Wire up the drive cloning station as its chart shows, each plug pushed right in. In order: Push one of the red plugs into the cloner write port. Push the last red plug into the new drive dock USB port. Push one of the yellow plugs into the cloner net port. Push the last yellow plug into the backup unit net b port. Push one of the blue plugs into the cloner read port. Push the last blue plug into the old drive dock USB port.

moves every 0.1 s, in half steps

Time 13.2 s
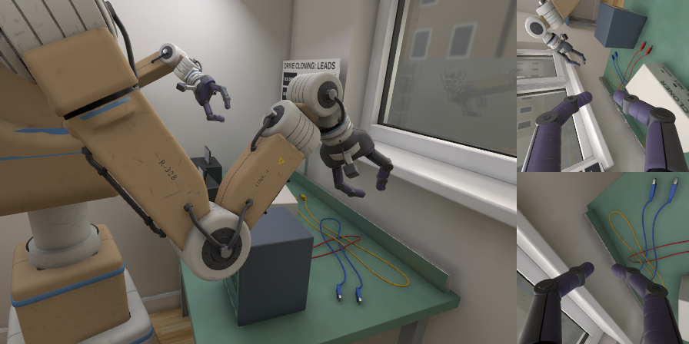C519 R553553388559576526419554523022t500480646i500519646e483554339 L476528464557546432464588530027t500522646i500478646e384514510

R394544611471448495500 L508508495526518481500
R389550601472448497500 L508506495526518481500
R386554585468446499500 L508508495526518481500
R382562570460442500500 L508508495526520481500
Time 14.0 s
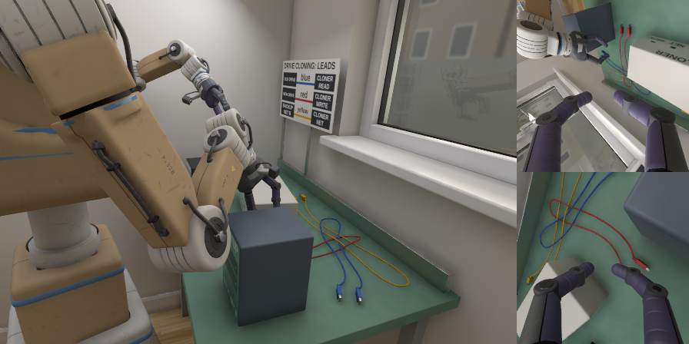C519 R508582411545588512445539426022t500480646i500519646e476557342 L479533463552556436499576565027t500522646i500478646e391508509

R436554486445446493500 L504504496519514488500
R444550481449450495500 L502504496517514488500
R458540482455460496500 L502504496515510491500
R468534483461468496500e499498512 L502504496515510493500
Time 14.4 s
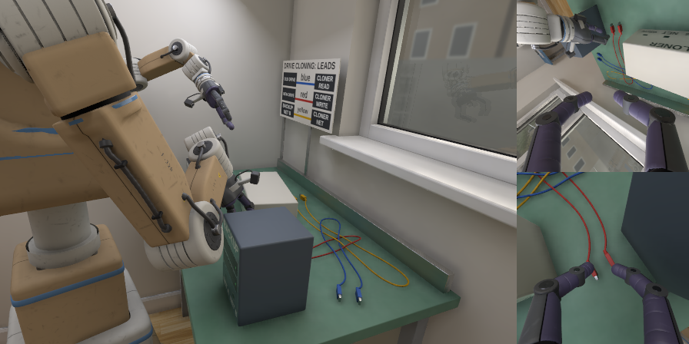C519 R498592408548588496476509403022t500480646i500519646e474558345 L480534463551560438511567573027t500522646i500478646e392507509

R483530486476480498500e509496505 L502504496513510493500
R497528488488490499500 L502502496513510493500
R507524491496496500500 L500502496511508493500
R512518495 L500500496510506495500
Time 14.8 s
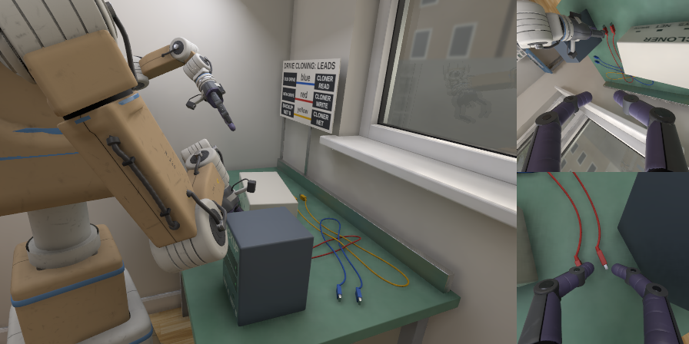C519 R497598406550586491483500401022t500480646i500519646e476557345 L480536463550562440519560578027t500522646i500478646e393505509

R508508497
R502500498500500500500
R500498498
hold
hold
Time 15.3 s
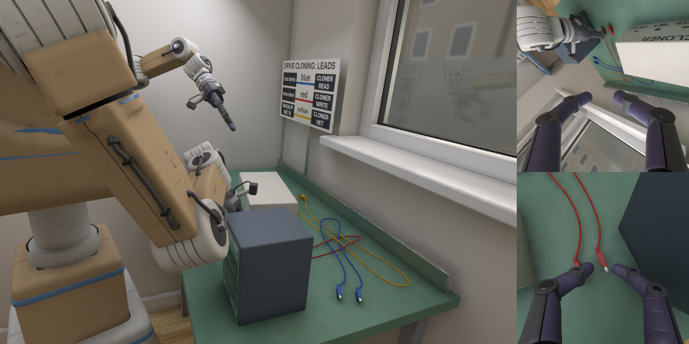C519 R498599406549586491483500401022t500480646i500519646e476557344 L480536463550563440520559579027t500522646i500478646e394505509

hold
R498496498 L498496496
L497496494
R500496496
L500496496
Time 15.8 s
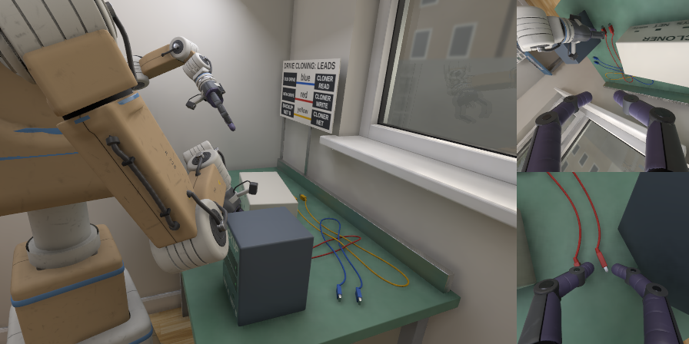C519 R498599405549586491483500401022t500480646i500519646e476557344 L480535462550563440520559579027t500522646i500478646e394505509

hold
hold
R498512498500496500500
R500526496500492500500
R505528493
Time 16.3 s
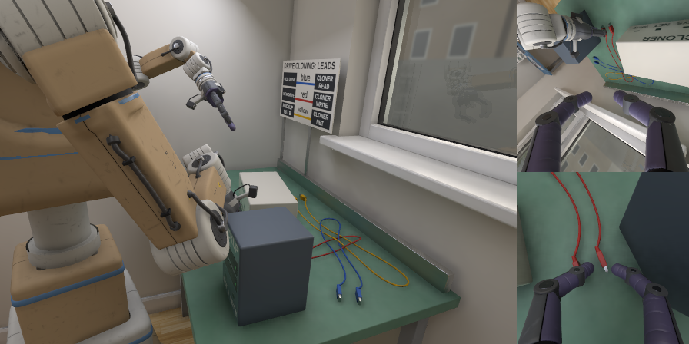C519 R498602405550586492486500401022t500480646i500519646e476557343 L480535462550563440520559579027t500522646i500478646e394505509

R510524495
R510520497
R510514497
R506506497
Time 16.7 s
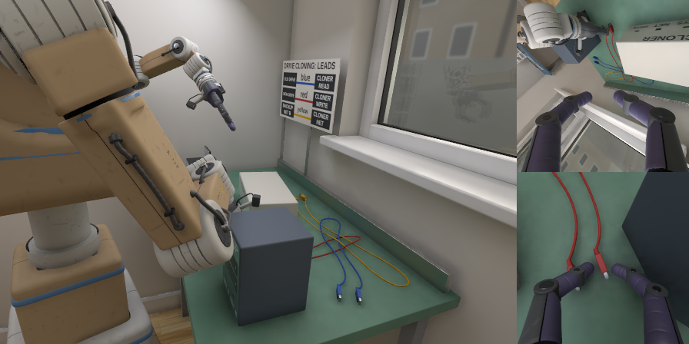C519 R500607405550586493486500401022t500480646i500519646e478557342 L480535462550563440520559579027t500522646i500478646e394505509

hold
hold
Rt500506500i500496500
hold
Rt500506500i500496500
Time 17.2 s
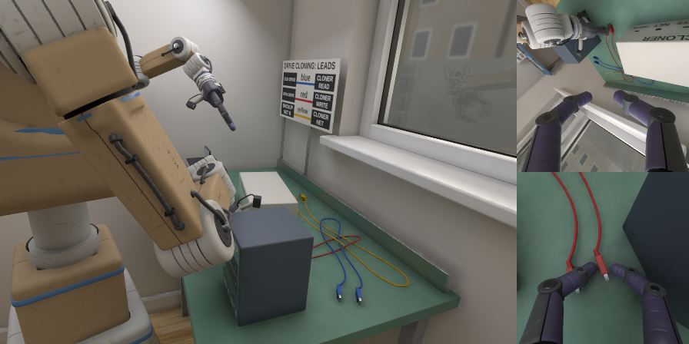C519 R501607405550586493486500401014t500485646i500516646e478557342 L480535462550563440520559579027t500522646i500478646e394505509

Rt500506500i500495500
Rt500506500
Rt500506500i500495500
Rt500504498i500495498
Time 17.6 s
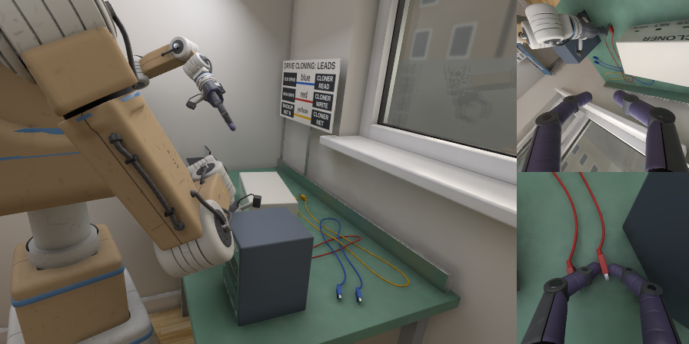C519 R501607405550586493486500401007t500490647i500514647e478557342 L480535462550563440520559579027t500522646i500478646e394505509

Rt500511494i500483492
R500496498t500518490i500473486
R496482498t500512494i500483492 L502498496500500498500
R494466499502500500500t500508496i500488495 L504500498
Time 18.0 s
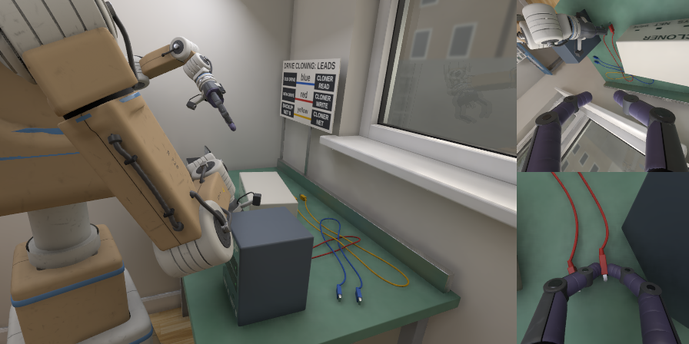C519 R500605405550587493486500401003t500491646i500511646e478557342 L480535462550563440520559578027t500522646i500478646e394505509

R495458507512506499500 L506500497500500496500
R500456516524512496500 L510500497
R506460526536518495500 L510500495498498496500
R509462531546526496500 L510500495
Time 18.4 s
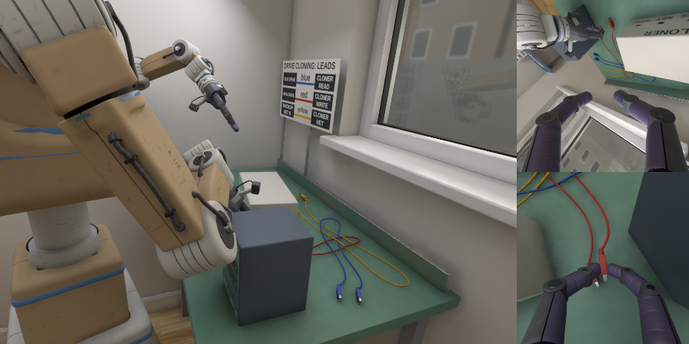C519 R501596410552585506476521405004t500491646i500511646e479556341 L483536462552561440521559578027t500522646i500478646e394506508

R511462535554532497500 L508502497500500498500
R514462537556536499500 L508500497
R516460537558540502500 L506500497
R513458535559542506500 L506500497502498500500
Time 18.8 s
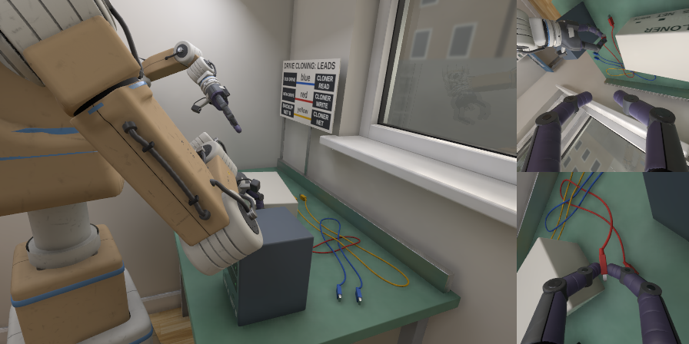C519 R504588418556579525452556432004t500491646i500511646e487552339 L485537462552560440522559578027t500522646i500478646e396506508

R513460533557542509500t500510495i500487494 L504502498
R513460531555540513500t500512494i500484492 L504500496502500500500
R513460529556540517500t500514493i500481490 L504500498502500502500
R513460527556538521500t500516492i500478489 L502500498502500502500
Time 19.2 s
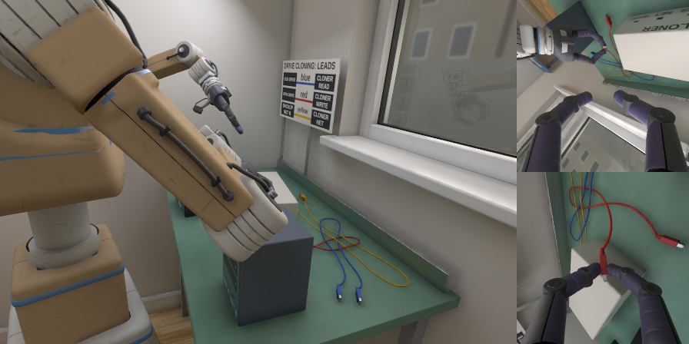C519 R507580426558572539431569476003t500491645i500511645e495546340 L486538462552562441521558579027t500522646i500478646e397506507

R513458529557534525500t500517491i500475487 L502502498504502502500
R511458531557530527500t500519489i500473485 L502502498
R510458539557520529500 L502500498504502502500
R508458545557508531500t500519490e465534475 L500502500506502501500
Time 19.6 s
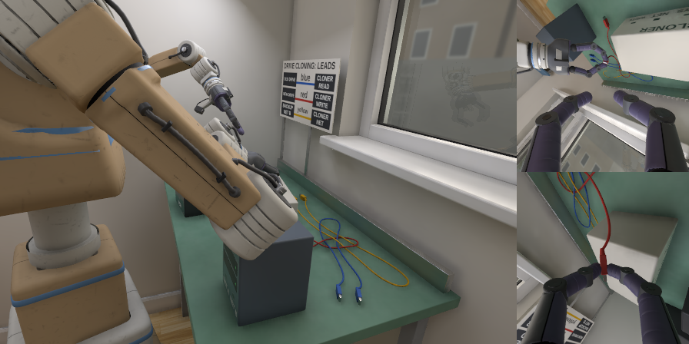C519 R509571435552564557417554517003t500492645i500511645e498544338 L487538462551564442521556580027t500522646i500478646e398505507

R504466544549498529500 L500502498506502501500
R502474538541494526500 L498500498504502502500
R499482530537494531500 L498500498504502500500
R496488524534496539500 L498500500504504500500
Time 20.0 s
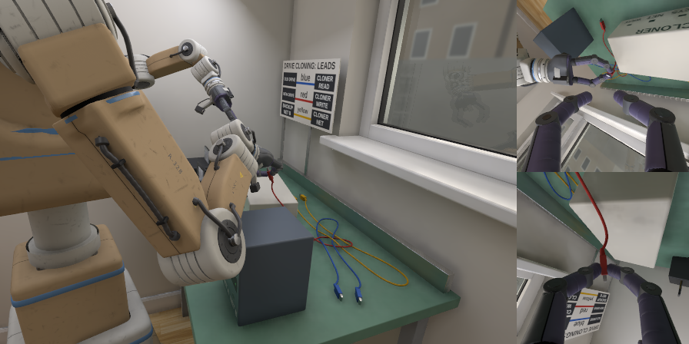C519 R509566443537554576407526526003t500492645i500511645e482556335 L486539462549566443523553582027t500522646i500478646e400504506

R492492519529500549500e457516530 L496500498504504502500
R489490513526504558500t500517491i500475487 L496500498
R487488509522508566500t500515493i500478489 L496500496502502502500
R487488507519510571500t500517491i500475487 L496502498504504502500e506486499
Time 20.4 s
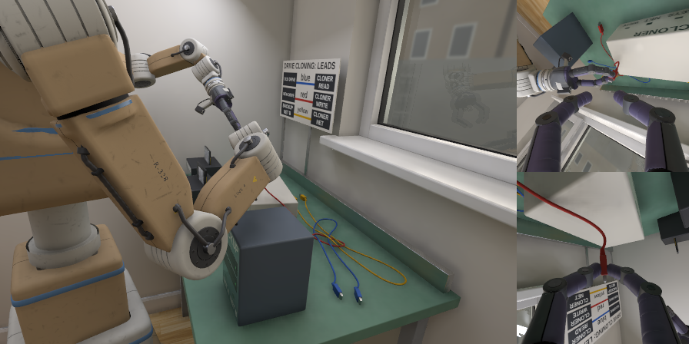C519 R507564447517551584407479532003t500491645i500511645e475558342 L486540462547568443524552582027t500522646i500478646e400503506

R487488507513510571500t500519490i500473485 L496502496504504504500e508480499
R484488506507510570500 L494502497504502504500
R482484504503510570500e544472522 L495504494504502504500
R480484502499510570500e560466502 L495506494505502506500
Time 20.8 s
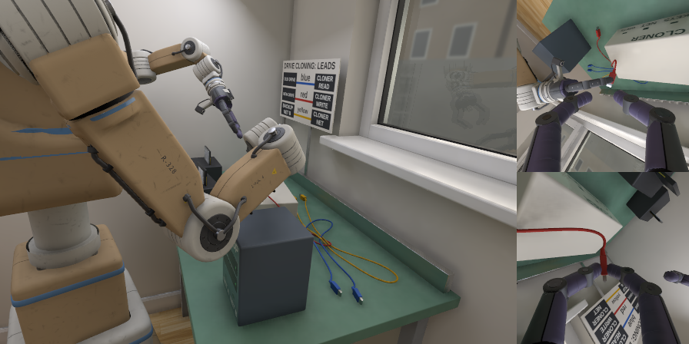C519 R503561448498551586433435536003t500492645i500511645e478555349 L485542462544571445524550583027t500522646i500478646e401500506

R482486500494510567500e566464494 L497508490503502506500
R484486498492508561500e562464492 L499510488503502506500
R484486498491508553500e554466493 L501514486503502506500
R486488497490506545500e544468494 L503514486502500504500
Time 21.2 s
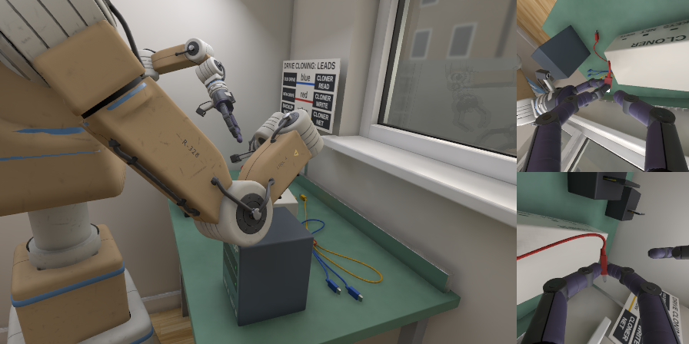C519 R499559448482551584468416544003t500492645i500511645e490548347 L486545460540573445523550584027t500522646i500478646e404500504

R488490497491504537500e536472497 L503514486502500502500
R490490497493504529500t500516492i500476488e528476499 L503514488
R492490497492504523500t500510495i500485493e522480500 L505512487
R492492497494502519500t500507497i500489496e516482502 L505510489
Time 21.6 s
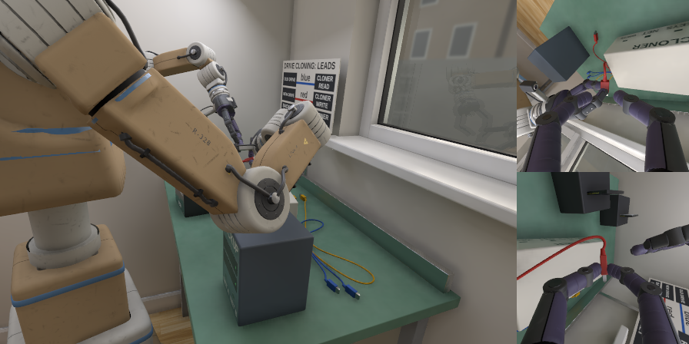C519 R497558448474551582487414550003t500491645i500511645e496543346 L487548458540574446523549584027t500522646i500478646e406501503

R494494497495502515500e514486503 L505510489
R494494497495502511500i500488495 L503508490
R494494499497500506500
hold
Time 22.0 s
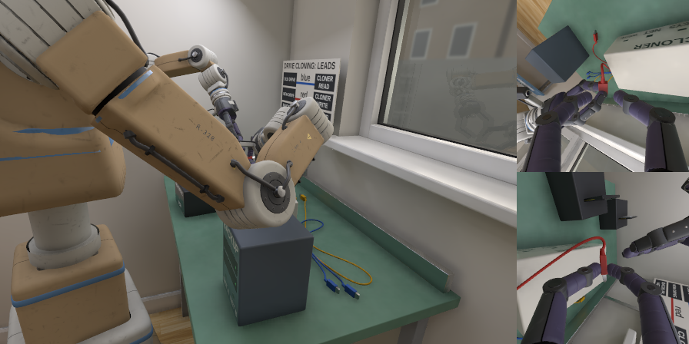C519 R496557448471552580493415552004t500491645i500511646e498541347 L488550456540574446523549584027t500522646i500478646e407502502

R498498498 L498498498
hold
hold
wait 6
L501510490495496492500
